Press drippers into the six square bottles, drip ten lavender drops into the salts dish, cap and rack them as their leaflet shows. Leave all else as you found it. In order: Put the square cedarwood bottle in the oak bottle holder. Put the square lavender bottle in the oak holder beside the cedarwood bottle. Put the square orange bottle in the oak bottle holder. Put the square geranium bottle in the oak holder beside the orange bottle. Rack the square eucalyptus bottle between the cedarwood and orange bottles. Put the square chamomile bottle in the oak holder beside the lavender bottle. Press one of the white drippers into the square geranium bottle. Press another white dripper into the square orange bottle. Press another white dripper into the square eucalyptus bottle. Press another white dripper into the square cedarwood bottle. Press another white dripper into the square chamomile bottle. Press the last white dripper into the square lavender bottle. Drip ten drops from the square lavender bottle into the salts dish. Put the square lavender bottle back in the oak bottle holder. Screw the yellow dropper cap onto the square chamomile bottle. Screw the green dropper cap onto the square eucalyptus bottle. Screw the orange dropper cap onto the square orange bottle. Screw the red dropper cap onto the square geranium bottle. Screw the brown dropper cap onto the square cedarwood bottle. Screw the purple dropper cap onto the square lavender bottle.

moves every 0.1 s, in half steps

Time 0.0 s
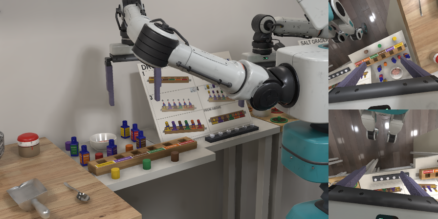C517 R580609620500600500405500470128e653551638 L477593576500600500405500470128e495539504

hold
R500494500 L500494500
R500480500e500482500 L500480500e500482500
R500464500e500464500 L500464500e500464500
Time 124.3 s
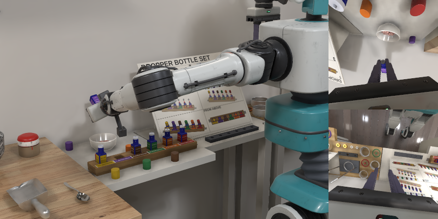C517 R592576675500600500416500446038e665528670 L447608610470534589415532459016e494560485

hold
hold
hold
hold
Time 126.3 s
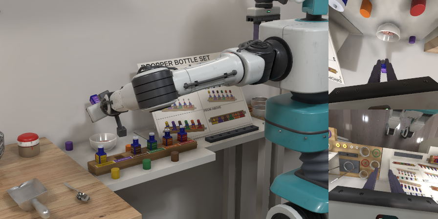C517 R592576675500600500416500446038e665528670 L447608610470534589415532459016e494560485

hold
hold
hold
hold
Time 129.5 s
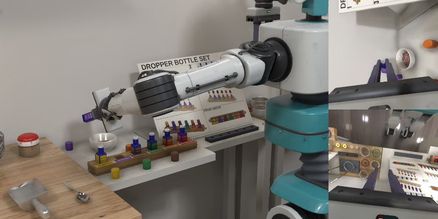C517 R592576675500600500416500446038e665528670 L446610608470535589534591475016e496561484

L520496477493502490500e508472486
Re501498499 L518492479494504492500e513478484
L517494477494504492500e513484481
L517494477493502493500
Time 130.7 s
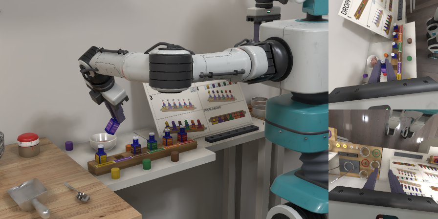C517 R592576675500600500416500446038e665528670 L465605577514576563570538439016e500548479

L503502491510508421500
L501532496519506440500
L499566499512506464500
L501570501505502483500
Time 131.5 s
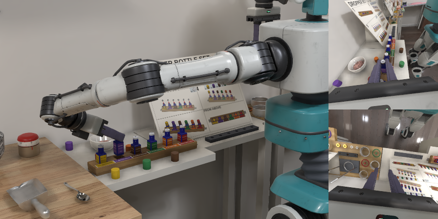C517 R592576675500600500416500446038e665528670 L465619575556553564575500434016e488558495

hold
hold
hold
hold
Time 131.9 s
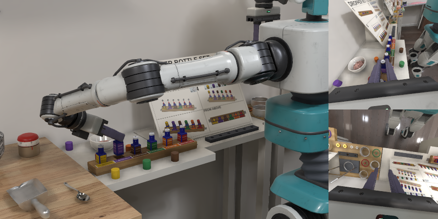C517 R592576675500600500416500446038e665528670 L465619575556553564575500434016e488558495

L500502500
L501512499500500497500
L501522499
L500528500
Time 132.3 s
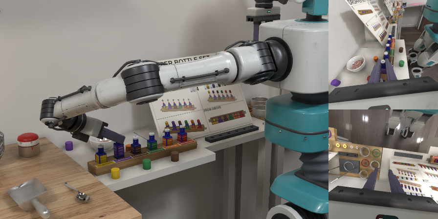C517 R592576675500600500416500446038e665528670 L465622575556553564575500434016e487559496

L500526500
L500514500
hold
hold
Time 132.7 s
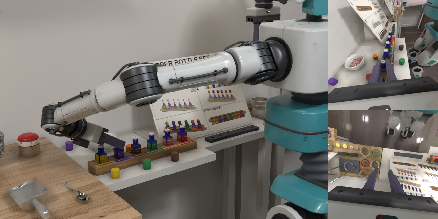C517 R592576675500600500416500446038e665528670 L465625575556553564575500434016e487560497

L500500500500498500521
hold
L500500500500500500500
hold
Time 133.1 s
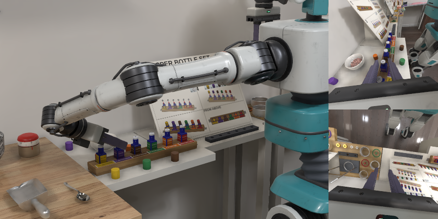C517 R592576675500600500416500446038e665528670 L465625575556553564576500435037e487560497

L499496499497498503500
L497480494486486511500
L493464485471474522500
L494460458454462530500
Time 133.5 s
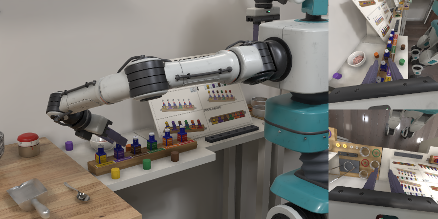C517 R592576675500600500416500446038e665528670 L464621573544565562582499443037e492554489

L495466434444454532500
L496490421437452528500
L498518419434452522500
L498544436435452515500e492484514
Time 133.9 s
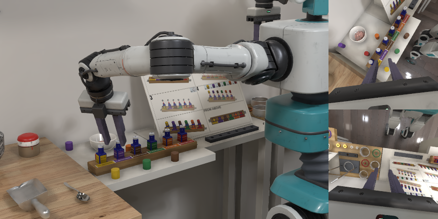C517 R592576675500600500416500446038e665528670 L464619557509594533597499475037e503540477

L497558455441456509500e462518536
L497552475456468505500
L498534487473480502500
L500516494
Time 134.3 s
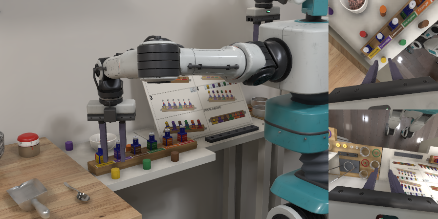C517 R592576675500600500416500446038e665528670 L463629550500600501600500500037e496545484

L500506500497498500500
hold
hold
hold
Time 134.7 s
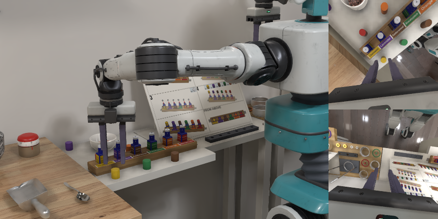C517 R592576675500600500416500446038e665528670 L463630550500600500600500501037e496546485

hold
hold
L501520499
L501540499
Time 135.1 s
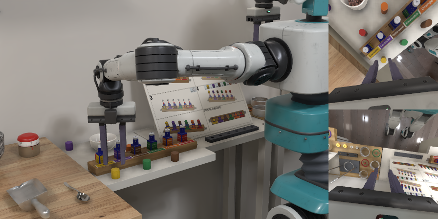C517 R592576675500600500416500446038e665528670 L463632550500600500600500501037e495546485

L501544499
L501538499
L501522499
hold
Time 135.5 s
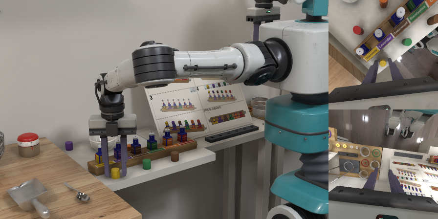C517 R592576675500600500416500446038e665528670 L464639550500600500600500501037e494547486

hold
hold
L500500500499500499462
hold
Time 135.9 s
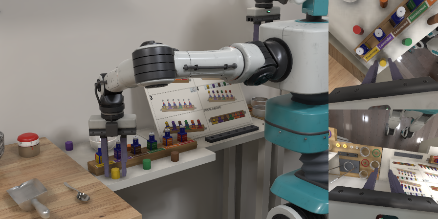C517 R592576675500600500416500446038e665528670 L464639550500600500600500501037e494547486

L499500501500500500500
L500500500
hold
hold
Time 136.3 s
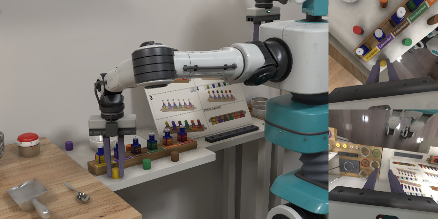C517 R592576675500600500416500446038e665528670 L464639550500600500600500501023e494547486

hold
hold
L500480500
L499456501
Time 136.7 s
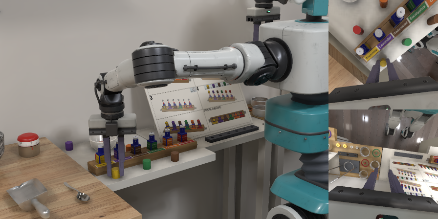C517 R592576675500600500416500446038e665528670 L463638550500600500600500501023e494547486

L497432503
L496418507
L487416519
L474424533
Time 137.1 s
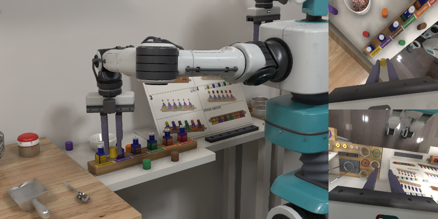C517 R592576675500600500416500446038e665528670 L462623551500600500600500501023e495546485

L458454551
L451488561
L460510553
L475518534
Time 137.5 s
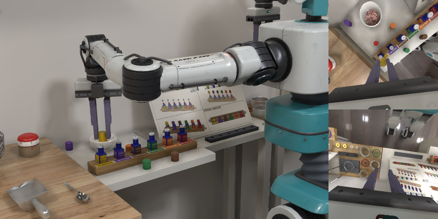C517 R592577675500600500416500446038e665528670 L453616563501600500600499501023e487558497

L487514516
hold
hold
hold
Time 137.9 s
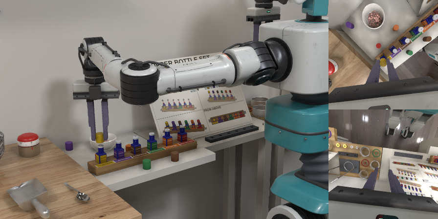C517 R592576675500600500416500446038e665528670 L451617565500600500600500501023e486560499

hold
hold
hold
L500512497
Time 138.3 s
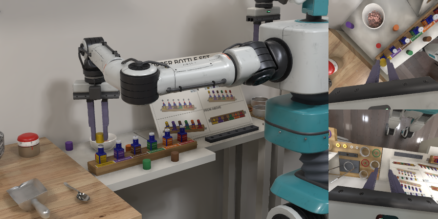C517 R592576675500600500416500446038e665528670 L451617565500600500600500501023e486560499

L501526496
L501530496
L501526499
L500514500
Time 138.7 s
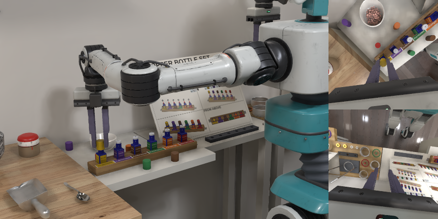C517 R592576675500600500416500446038e665528670 L452623565501600500600499501023e486560498

L500504500
hold
hold
L500504500500544500500
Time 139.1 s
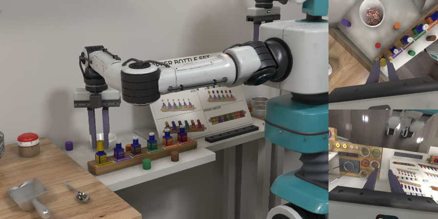C517 R592576675500600500416500446038e665528670 L452623565500600500600500501023e486560498

L500504500500588500500
L500504500500602500500
L500504500500602500500
L500504500500604500500
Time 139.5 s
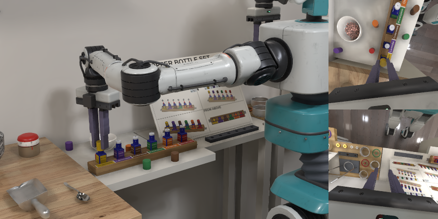C517 R592576675500600500416500446038e665528670 L452623565500600500583500444023e486560498

L501504499500604500500
L501504499500604500500
L501504499499604499500
L501506499499604499500
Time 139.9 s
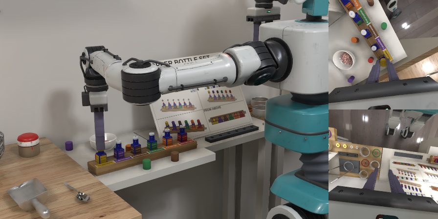C517 R592576675500600500416500446038e665528670 L451623565499600500509501400023e487559498

L501506499499604499500
L501504499499604499500
L501504499499604499500
L501504499497604500500
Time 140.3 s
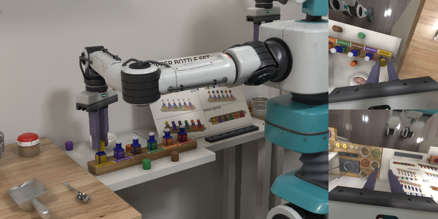C517 R592577675500600500416500446038e665528670 L451624565500600501436500423023e486560498

L503504497497604500500
L501504496499604499500
L501504496499604499500
L501504496497604500500
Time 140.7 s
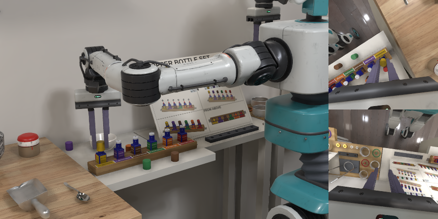C517 R592576675500600500416500446038e665528670 L452624565500600501400500490023e487560498

L500506497497604500500
L500506497497602500500
L500504497497602500500
L499504496499604499500
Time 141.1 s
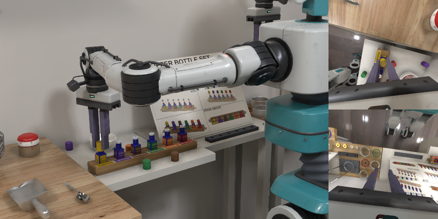C517 R592576675500600500416500446038e665528670 L452624565500600500422500563023e486560498

L499506496500604500500e500494497
L500506497499604501500
L500504497499604501500
L500506497499604501500
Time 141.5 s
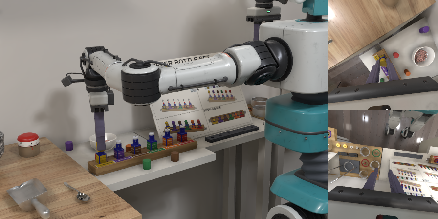C517 R592576675500600500416500446038e665528670 L452624565500600500489500599023e486560498

L499506499499604501500
L499506499497604500500
L499506499499596499500
L499504499500560500500
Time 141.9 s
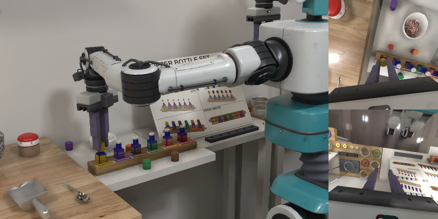C517 R592577675500600500416500446038e665528670 L452624565500600500561500579023e486560498

L499504499500522500500
hold
hold
L500500500500500500500
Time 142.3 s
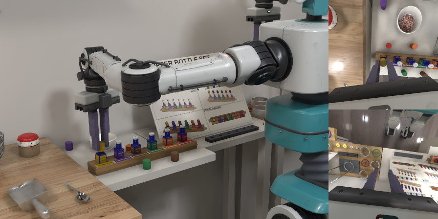C517 R592576675500600500416500446038e665528670 L452624565500600500568500573023e486560498

hold
hold
hold
L500500500500500500510
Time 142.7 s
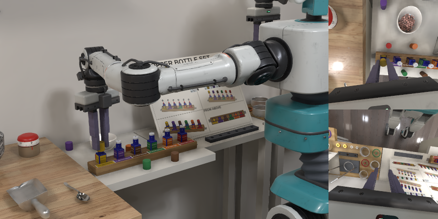C517 R592576675500600500416500446038e665528670 L452624565500600500568500573023e486560498

L500500500500500500508
hold
hold
L500500500500498500500
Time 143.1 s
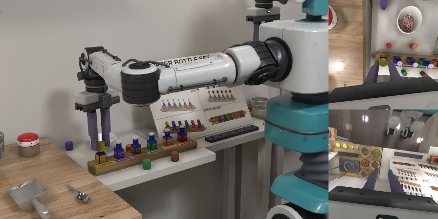C517 R592576675500600500416500446038e665528670 L452624565500600500568500573031e486560498

L499502499499464501500
L499504499499420501500
L500504500500398500500
L501502501500392500500
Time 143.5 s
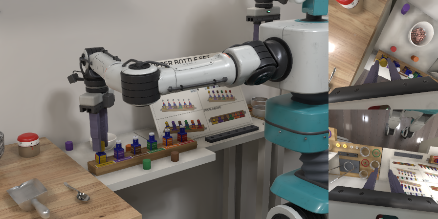C517 R592576675500600500416500446038e665528670 L451624564500600500535500594031e486560498

L500500500500392500500
L500500500500392500500
L500500500500392500500
L500500500500392500500
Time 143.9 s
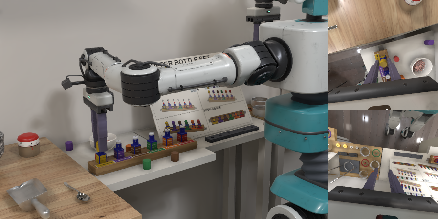C517 R592576675500600500416500446038e665528670 L452625565500600500454500589031e486560498

L500500500500392500500
L500500500500392500500
L501500499500392500500
L501500499500392500500
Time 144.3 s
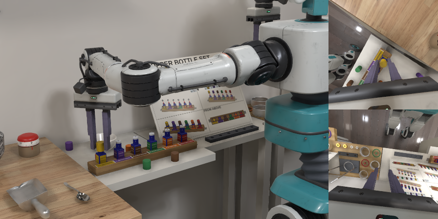C517 R592576675500600500416500446038e665528670 L452625564500600500401500517031e487560498

L500500500500392500500
L499500501500392500500
L500500500500392500500
L500500500500394500500
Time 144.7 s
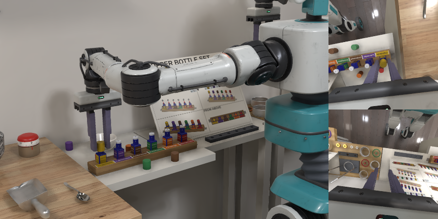C517 R592576675500600500416500446038e665528670 L452625564500600500421500439031e487560498

L500500500500394500500
L500500500500394500500
L500500500500428500500
L500500500500472500500
